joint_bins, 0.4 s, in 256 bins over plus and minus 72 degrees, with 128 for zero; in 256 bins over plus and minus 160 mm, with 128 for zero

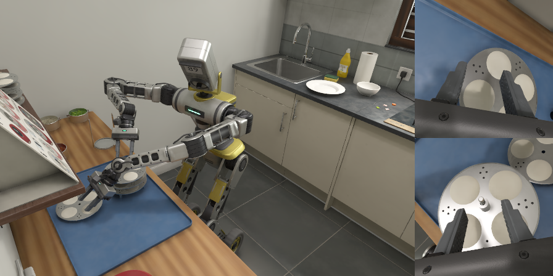R joints 99 62 -95 131 -110 54 39, 436 -126 155, 52 42 -74, 62 -78 -1, 46. L joints 93 -2 -114 52 74 -32 -110, 677 -76 80, 66 -33 -67, -17 -94 30, 46. Torso joints 296. Base. Camera 1098 818 931, -68 -51 -52, -61 79 3

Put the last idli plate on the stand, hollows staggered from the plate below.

129 134 127 119 125 126 139 108 126 128 128 127 129 129 127 107 125 128 128 128
